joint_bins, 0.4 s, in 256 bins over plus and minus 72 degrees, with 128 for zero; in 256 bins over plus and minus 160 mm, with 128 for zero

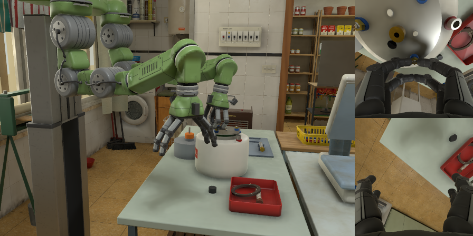R joints 23 -2 83 32 62 -150 -2, 506 -376 229, 0 1 -100, 75 66 0, 126, tips 19 -85 140, 18 85 140, -18 85 140, -18 -85 140. L joints -18 19 62 23 135 141 -86, 549 2 188, -15 -11 -98, 61 -79 0, 7, tips 19 12 130, 18 -11 131, -18 -5 130, -18 6 130. Torso joints 765. Base. Camera 646 -1236 503, -19 96 -21, 98 19 1

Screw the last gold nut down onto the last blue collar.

128 128 129 127 129 127 129 255 128 128 128 128 128 128 128 128 128 128 128 128 124 135 129 115 112 132 42 0 128 128 128 128 128 128 128 128 128 128 128 128 126 128 128 128
